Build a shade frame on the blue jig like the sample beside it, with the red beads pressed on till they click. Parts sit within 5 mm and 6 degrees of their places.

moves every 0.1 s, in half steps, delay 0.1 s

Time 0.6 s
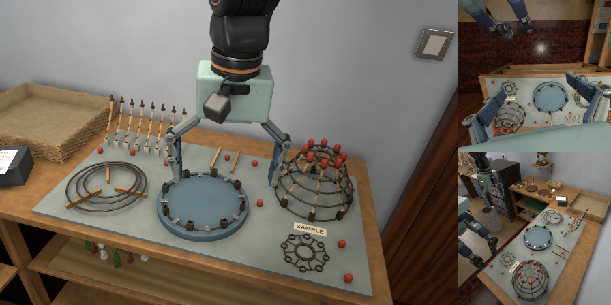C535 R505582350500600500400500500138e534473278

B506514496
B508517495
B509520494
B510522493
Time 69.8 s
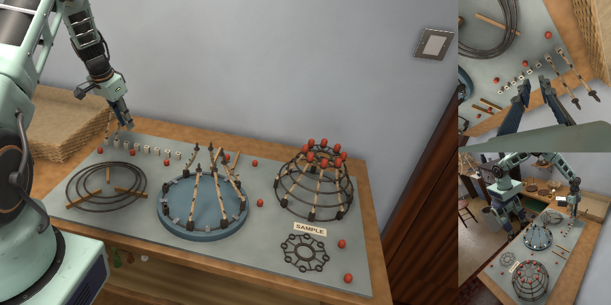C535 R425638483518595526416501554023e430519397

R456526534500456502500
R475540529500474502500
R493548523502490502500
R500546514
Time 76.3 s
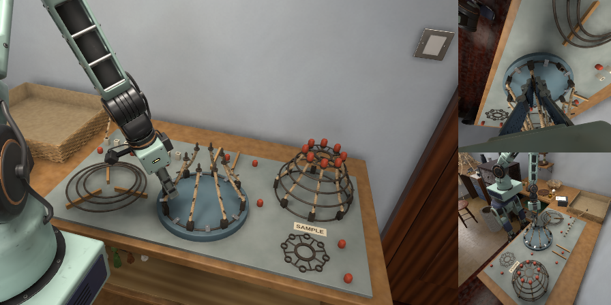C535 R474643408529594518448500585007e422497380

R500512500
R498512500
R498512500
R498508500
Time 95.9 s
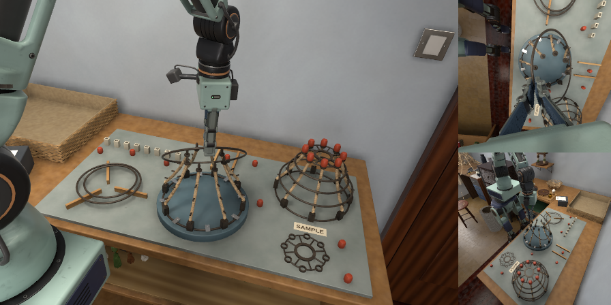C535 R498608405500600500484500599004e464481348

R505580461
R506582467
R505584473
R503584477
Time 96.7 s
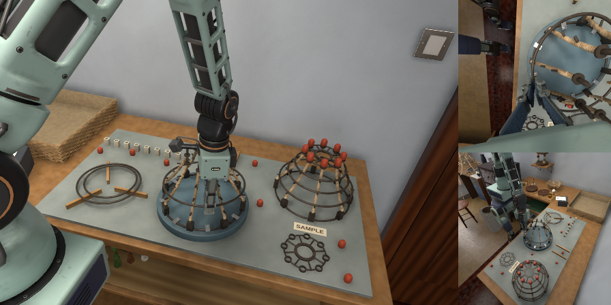C535 R500642393499600500484500599004e478494360

R500518502
R500512500500500500510
R500504500500500500508
hold
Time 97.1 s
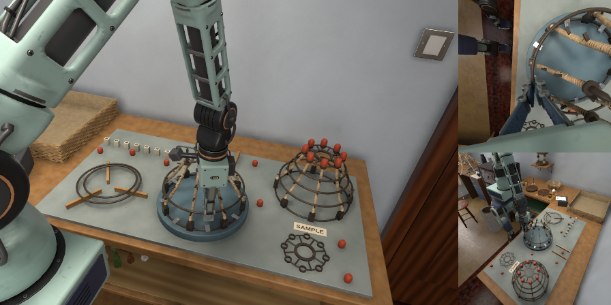C535 R499647393499600500484500599004e479497363

hold
R500498500
R500488500
R500472500
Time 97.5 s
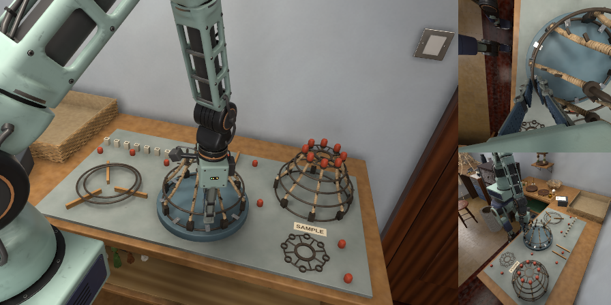C535 R499647393499600500484500599014e479497363

R496452497
R485438494
R454436488
R424442486
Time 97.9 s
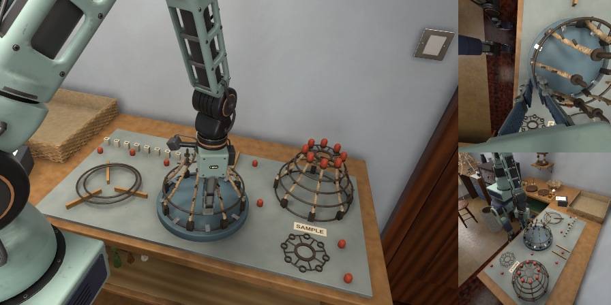C535 R498637392500600500485500599014e475490357

R396460489e432458476
R380480495e434470490
R376496506e438484508
R371506518e441494524
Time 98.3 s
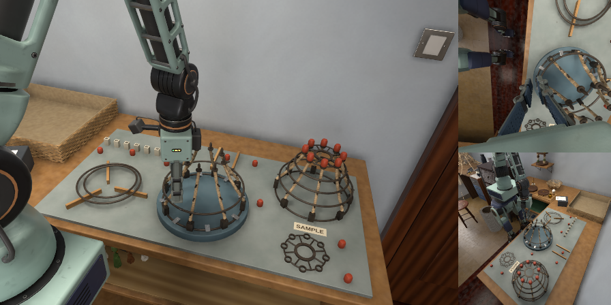C535 R477628390500600500485500599014e460481352

R375516532e445506539
R382524543e446516551
R386534555e448528563
R397542561
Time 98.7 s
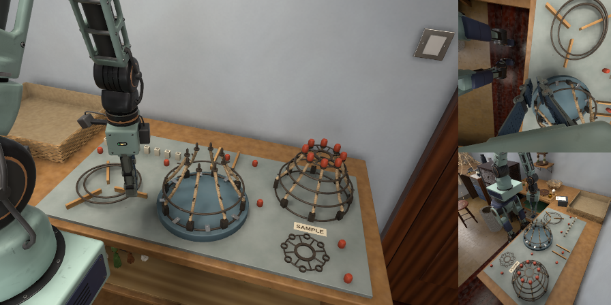C535 R450631397500600500484500599014e446482360

R412554566
R427564564
R455564542
R480556521
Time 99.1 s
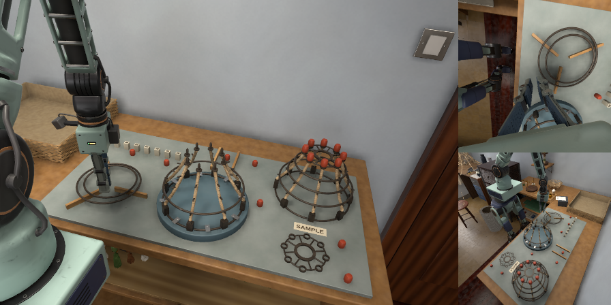C535 R430643410500600499484501599014e434492376

R497542506
R500532502
R502520500
R502512500
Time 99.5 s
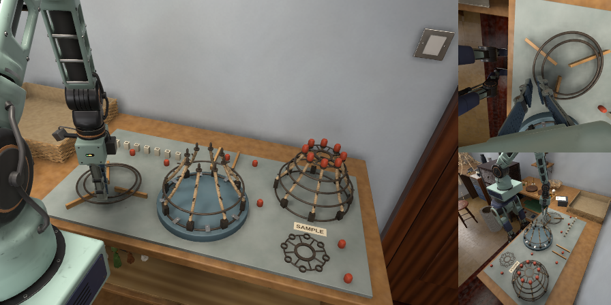C535 R427653413500600500484500599014e432501385

R500506500
R500502500
hold
hold
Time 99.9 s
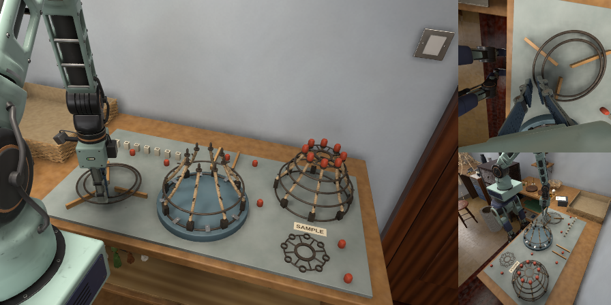C535 R428654413500600500484500599014e432501385

R500504500
R500510500
R500520500
R500524500
R498524500
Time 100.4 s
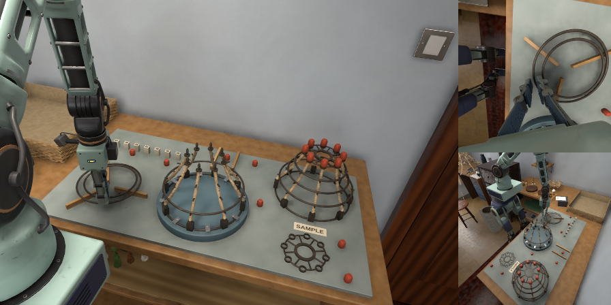C535 R428657413500600500484500599014e432503387

R498522502
R500516500
R500508500500500500486
hold
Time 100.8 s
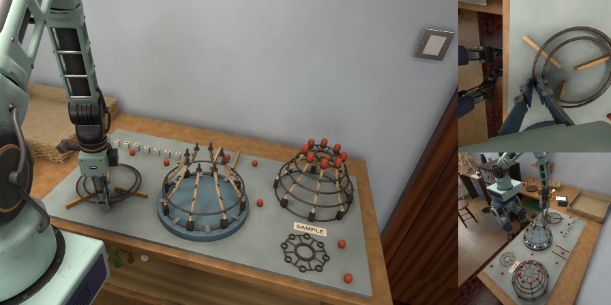C535 R427661413500600500484500599014e431507389

R500504500
hold
hold
hold
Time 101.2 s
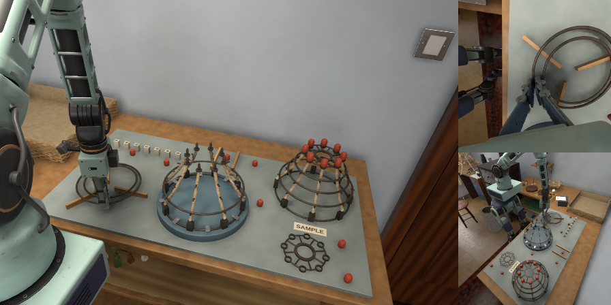C535 R427662413500600500484500599005e431507390

R500498500
R500488500
R500472502
R499450506
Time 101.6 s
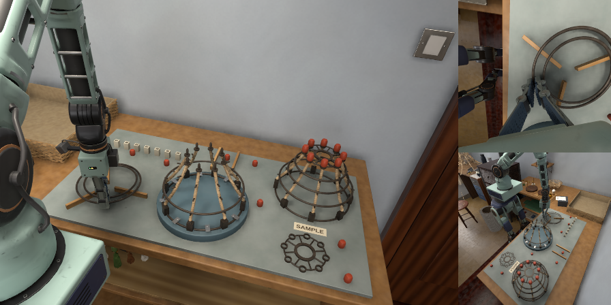C535 R427661413500600500484500599005e431506389

R498428516
R496408533
R492394549e513446446
R490398564
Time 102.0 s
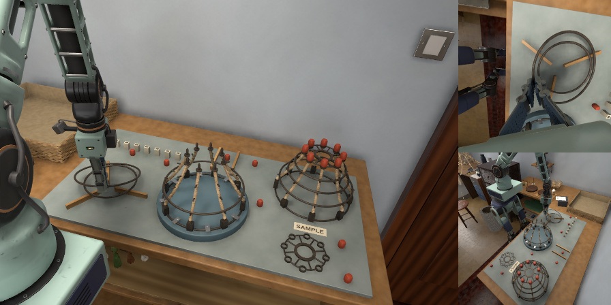C535 R427646417500600500484500599005e432496380

R490406580
R486418593
R486436593
R490456580
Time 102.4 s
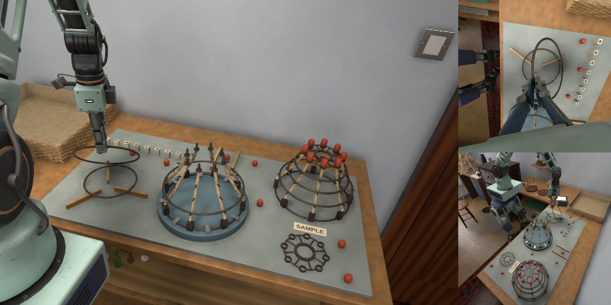C535 R424624433500600499484501599005e433491374

R502468564
R530462547
R563450534
R589442521
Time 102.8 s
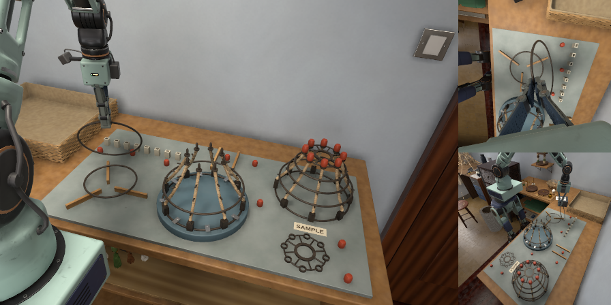C535 R426616448500600499484501599004e434494378

R606440511
R613444502
R616448495
R616454489
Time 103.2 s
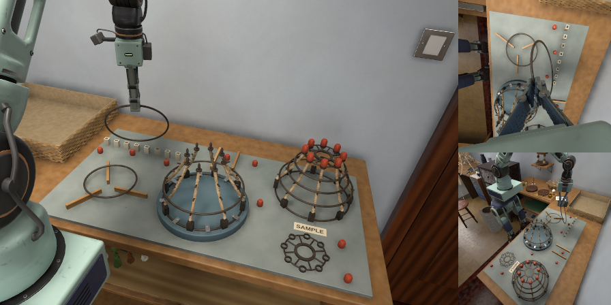C535 R451601450499600500484500599004e445490373

R619458487
R617466485e546500484
R611474482e547502486
R589486483
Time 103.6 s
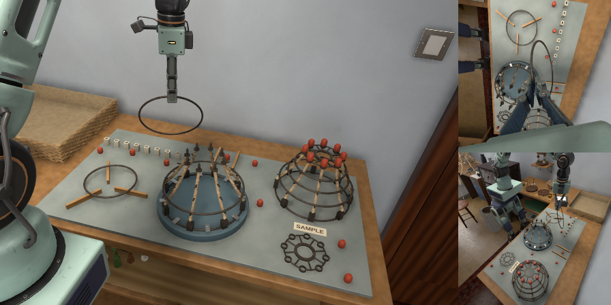C535 R476593447499600500484500599004e455490369

R564496484
R541504487
R529504492
R520502495
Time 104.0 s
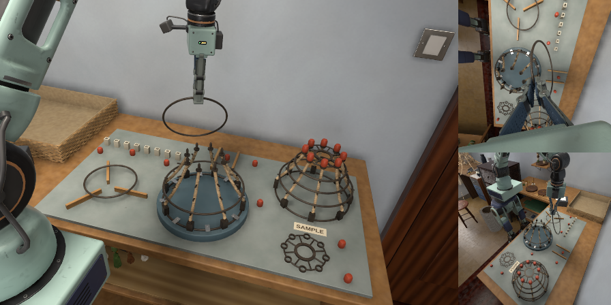C535 R488592444499600500484500599004e459490368

R512502497
hold
hold
R500500500
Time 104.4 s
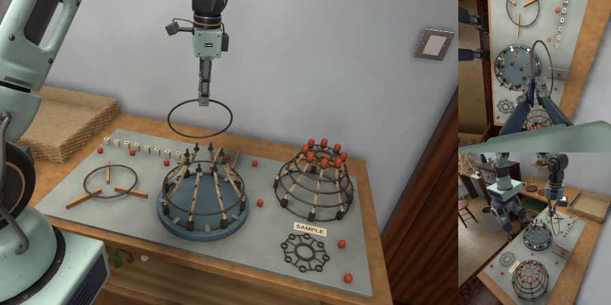C535 R491593443500600500484500599004e460491368

hold
R502498498
R501498490
R503498477
R507500459
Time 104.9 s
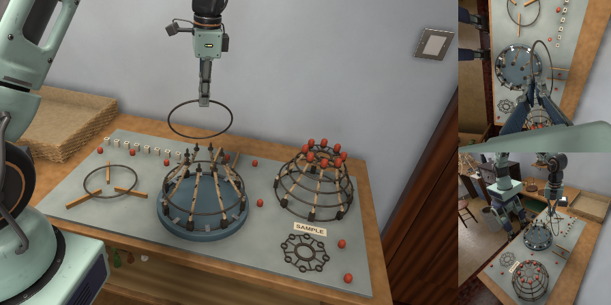C535 R492593442500600500484500599004e460490368

R509502442
R511508426
R512514422
R512524420
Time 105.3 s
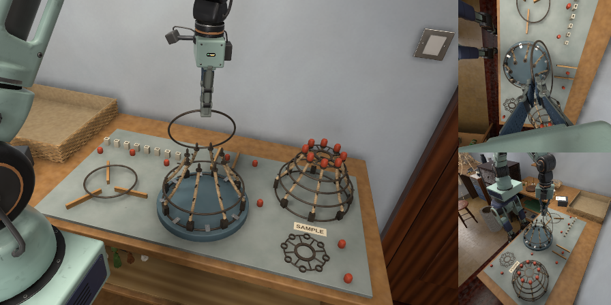C535 R494595426500600500484500599004e459483358

R511532424
R511542428
R512550434
R511560442
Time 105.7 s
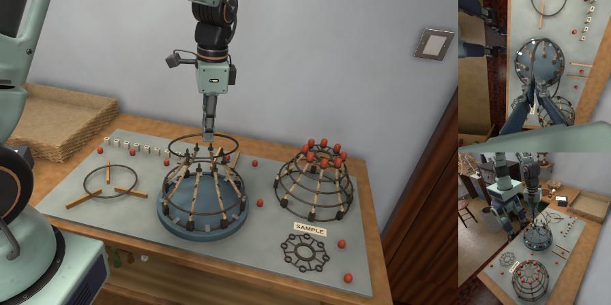C535 R497604411499600500484499599004e459481352

R508568449
R505572459
R506576465
R504578471
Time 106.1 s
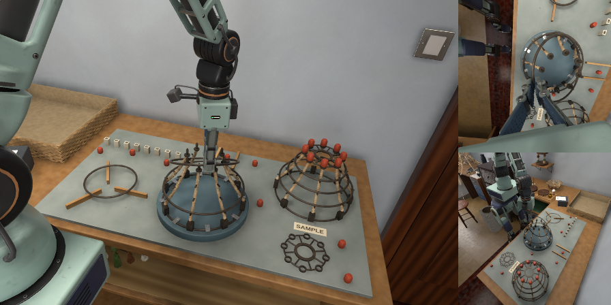C535 R498618402499600500484500599004e463483353

R503576479
R500566488
R501552496e525528523
R500536500e518522518
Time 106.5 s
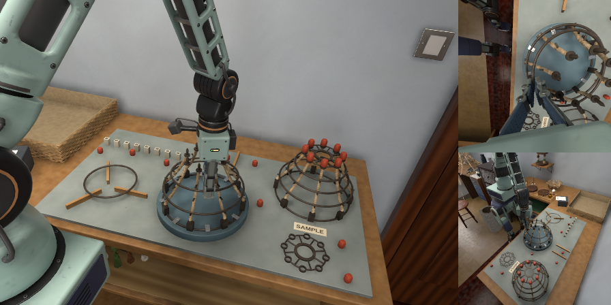C535 R499634398499600500484500599004e470489360

R500526502e512516515
R500516502e507510509
R500510500500500500510e503506506
R500504500500500500508e500504502
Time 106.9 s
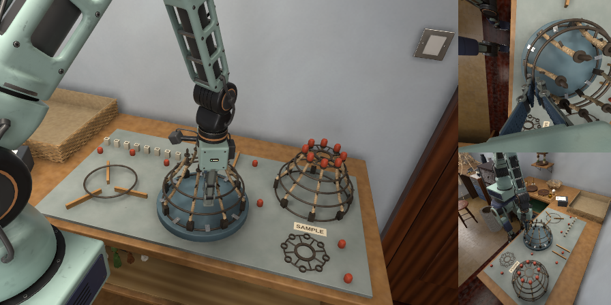C535 R499639398499600500484500599008e473493363

hold
hold
R500498500
R500488500
R498474500
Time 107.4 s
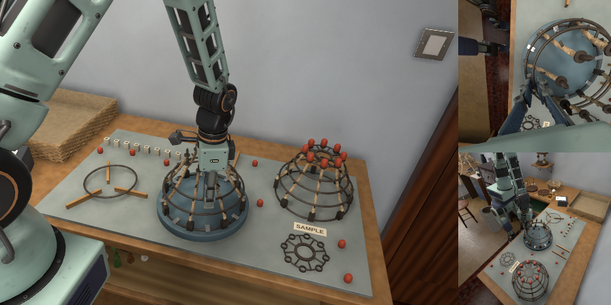C535 R499639398499600500484500599014e472493363

R496456499
R491442493
R471436477
R449438462
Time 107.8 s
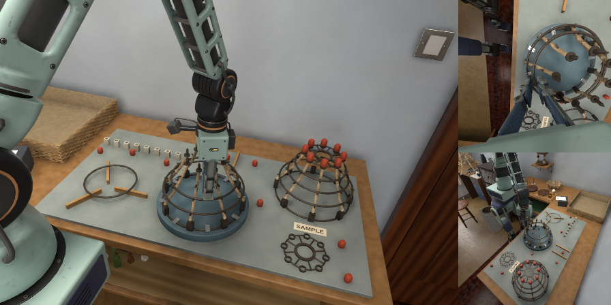C535 R498630398500600500484500599014e468488358

R423452451
R403468450
R390486460498500500500
R386502474
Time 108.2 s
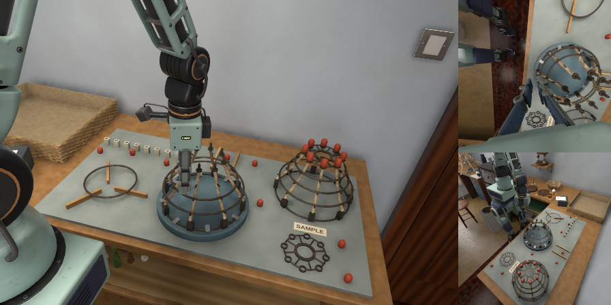C535 R482619388500600500485500599014e455477346

R384518495
R387528512
R391536532
R400542551
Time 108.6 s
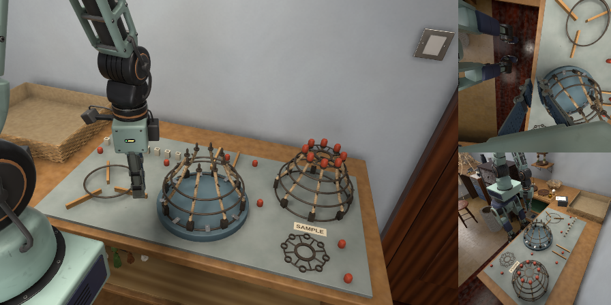C535 R454623387500600499485501599014e443476350

R414548567
R423554578e477546590
R434556585
R447558587
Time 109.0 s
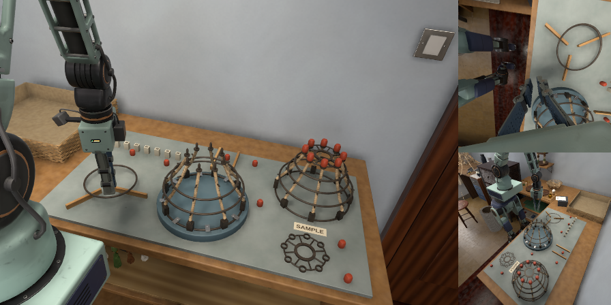C535 R437633400501600499485501599014e437483364

R460558582
R474556568
R487550542
R496542519
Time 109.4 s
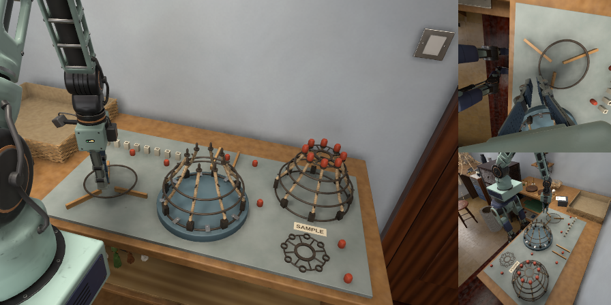C535 R428645416500600499485502599014e432496380

R501532506
R502526502
R502518500
R500510500
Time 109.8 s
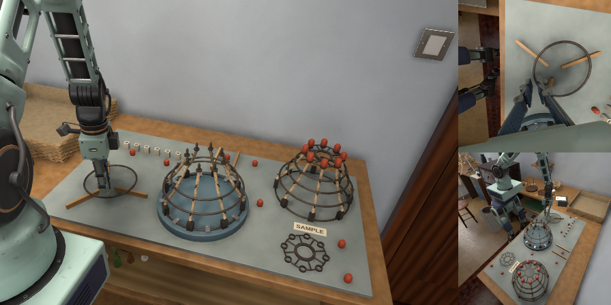C535 R427654419500600499484501599014e431503386

R500504500
hold
hold
R500504500
R500510500
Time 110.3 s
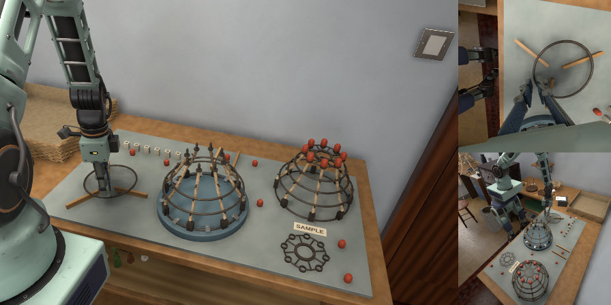C535 R427654419500600500484500599014e431503387

R500520502
R502524500
R502524500
R500522500
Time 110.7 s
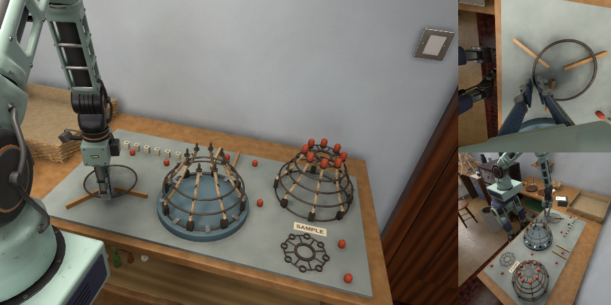C535 R427658419500600499484501599014e431506389

R500514500
R500508500500500500486
R500504502
hold
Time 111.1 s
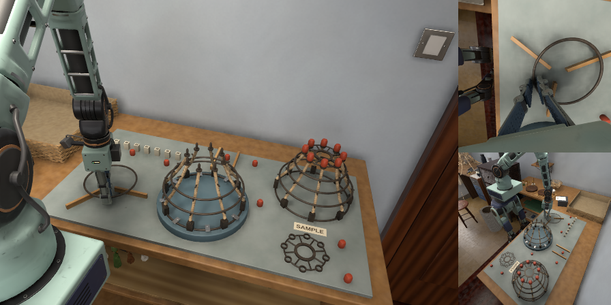C535 R427661419500600499484501599013e431509391

hold
hold
hold
R500498500
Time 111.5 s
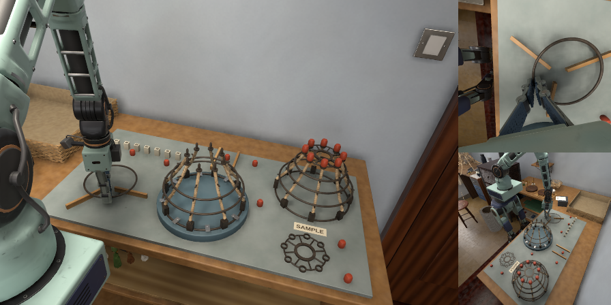C535 R427662419500600499484501599005e431509391

R500488500
R498472502
R499452508
R498434516
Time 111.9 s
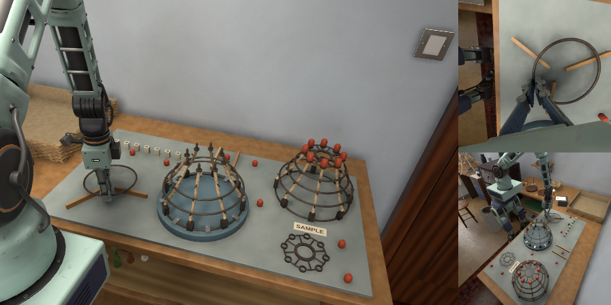C535 R427659419500600499484500599005e431507389

R494414533
R492404551
R489404572e506468471
R487416584e506488487
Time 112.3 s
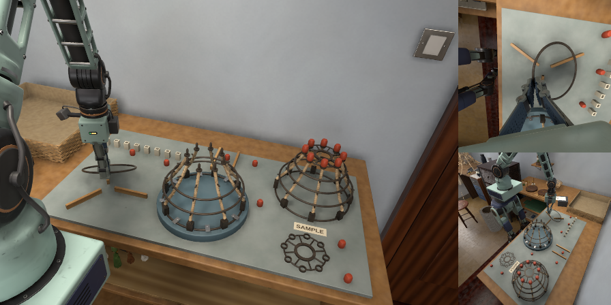C535 R426641426500600500485500599005e431497381

R489440584
R489458576
R506464560
R530462545
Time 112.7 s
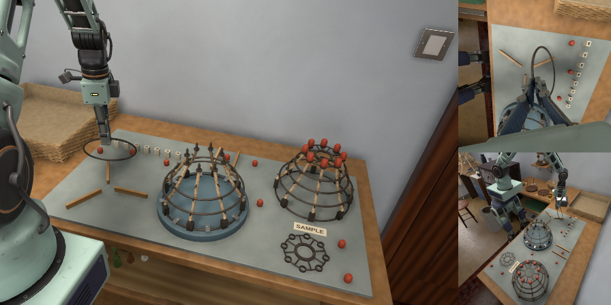C535 R424627444500600499484501599004e431497381

R562450528
R589440515
R601438501
R604438493
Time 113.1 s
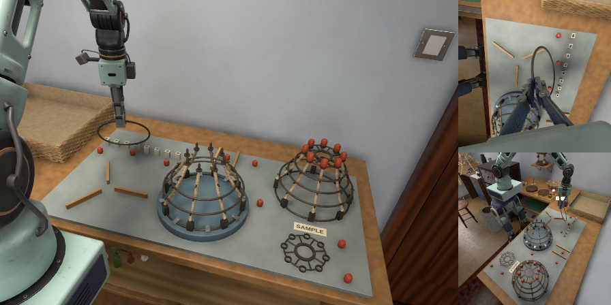C535 R436616451500600499484501599004e437495379

R603440487
R607440484
R606446480
R606450478
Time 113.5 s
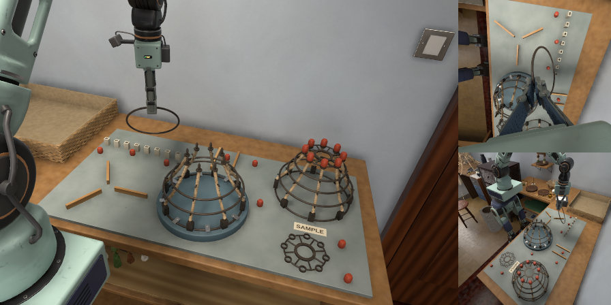C535 R459602448499600500484500599004e446490373

R604452479
R594462478
R576480480
R553496485
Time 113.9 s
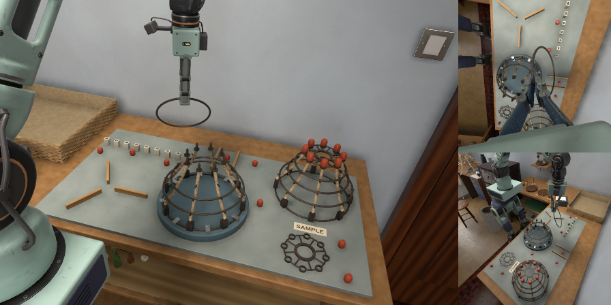C535 R481592443499600499484500599004e454489368

R537504489
R525504491
R517504494
R510502497
